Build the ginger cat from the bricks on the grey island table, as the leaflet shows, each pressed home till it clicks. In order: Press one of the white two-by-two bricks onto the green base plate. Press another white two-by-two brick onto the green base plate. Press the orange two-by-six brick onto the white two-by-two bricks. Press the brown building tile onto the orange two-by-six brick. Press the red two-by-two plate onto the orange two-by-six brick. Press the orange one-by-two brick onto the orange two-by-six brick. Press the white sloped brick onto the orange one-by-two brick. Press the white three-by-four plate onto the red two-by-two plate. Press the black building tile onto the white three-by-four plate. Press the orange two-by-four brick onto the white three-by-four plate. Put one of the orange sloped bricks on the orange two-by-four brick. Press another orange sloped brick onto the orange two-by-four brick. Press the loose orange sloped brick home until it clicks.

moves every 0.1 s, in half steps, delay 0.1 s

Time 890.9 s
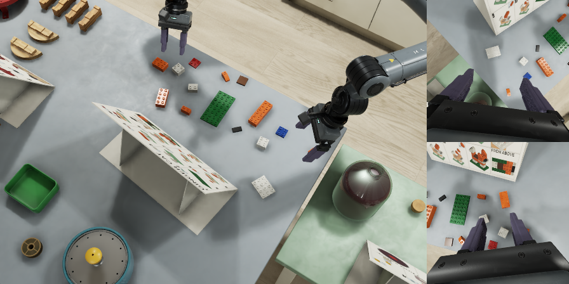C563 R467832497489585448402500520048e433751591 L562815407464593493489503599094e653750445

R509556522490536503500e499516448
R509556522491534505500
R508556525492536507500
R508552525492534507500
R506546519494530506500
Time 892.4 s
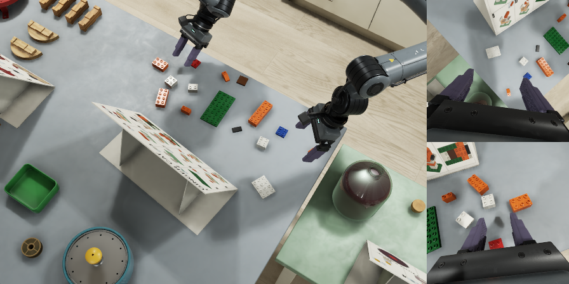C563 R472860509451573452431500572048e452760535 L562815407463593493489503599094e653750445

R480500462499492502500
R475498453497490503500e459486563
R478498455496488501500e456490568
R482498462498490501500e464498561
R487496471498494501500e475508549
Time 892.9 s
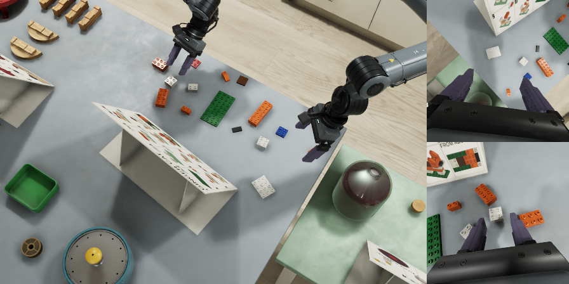C563 R466860498453571448425500566048e444758546 L562815407464593493490503599094e653749445

R494496481
R498502494500498500500
hold
hold
R493510492e494512514
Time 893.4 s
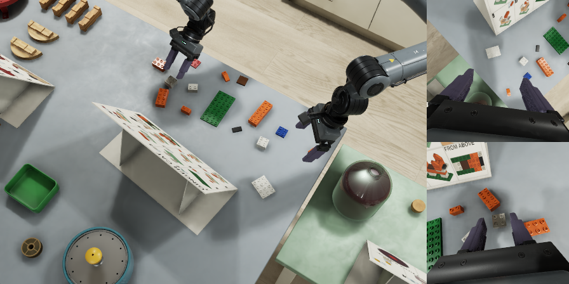C563 R465860495454571446424499565048e441759552 L562815407463593493490503599094e653750445

R486522483e488524522
R485528484e490526522
R488528487e491526519
R493526492e494524514
R499520496e496518507
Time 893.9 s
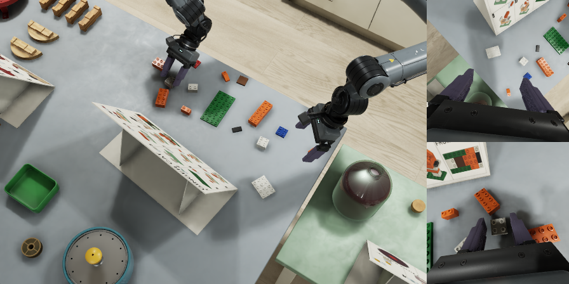C563 R462866492454571447424499565048e439764556 L562815407464593493489503599094e653750445

R500510500
R500502500
hold
R500500500500500500472
hold
hold
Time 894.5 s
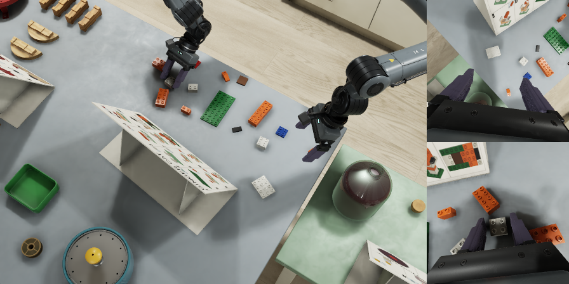C563 R462868491454571446424500565048e438767557 L562815407463593493489503599094e653750445

hold
hold
hold
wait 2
R511480496e495514512
R526458490500498500500e495526516
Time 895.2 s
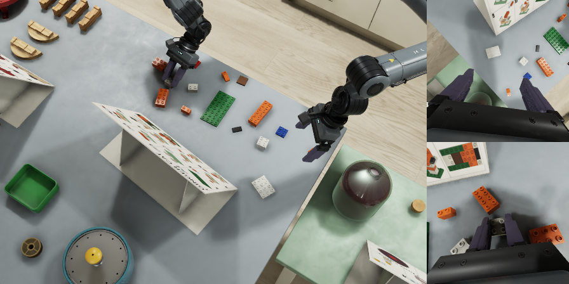C563 R462868491454571446424500565030e438767557 L562815407463593493490503599094e653750445

R548454479500494500500e507528483
R568462471500492500500e527524437
R583472464500490500500e546508404
R588480460500490500500e567484383
R588492460500492500500e583468374
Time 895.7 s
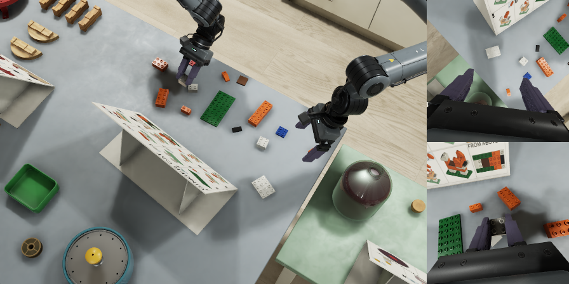C563 R477858485458571443420500559030e443772548 L562815407464593493489503599094e653750445

R587502463500492500500e594460383
R578510468500490500500e591460407
R569514473500492500500e586468427
R556516479502494499500e563490451
R546516480e541512471
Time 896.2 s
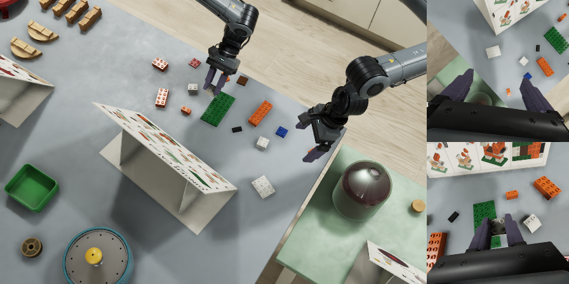C563 R499858476463571440415500552030e468763520 L562815407464593493489503599094e653750445

R528520489500498500500
R515518495
R506512498
hold
hold
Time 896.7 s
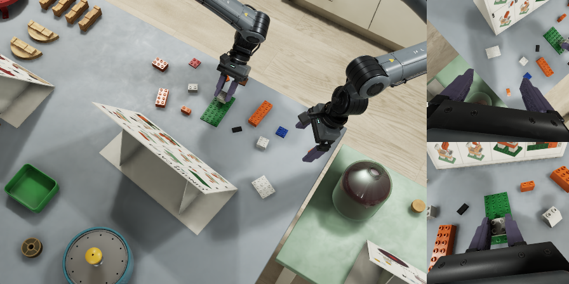C563 R507863473464571439414500551030e475766515 L562815407464593493490503599094e653750445

R500506500
R500510500
R500510500
R500508500
R500508500
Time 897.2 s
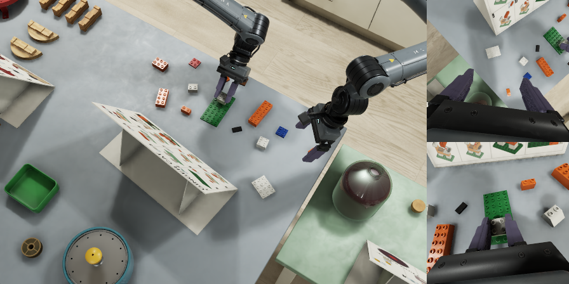C563 R507865473464571439414500551030e475767515 L562815407463593493489503599094e653750445

R501508502
R499510502502500499500
R499514504
R498516507504500499500
R499518509
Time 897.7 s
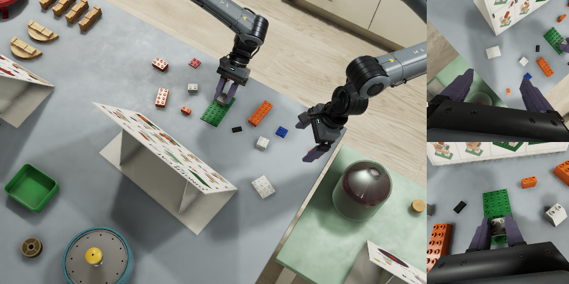C563 R507866473464571439414500551030e475769515 L562815407463593493489503599094e653750445

R499518509506500498500
hold
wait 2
R499508504502500499500
R501502502500500500512
R500500500
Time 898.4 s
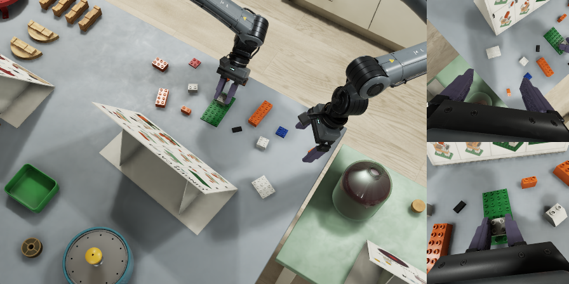C563 R507866473464571439414500551030e474769515 L562815407463593493489503599094e653750445

hold
hold
hold
hold
R500498500
R500490500
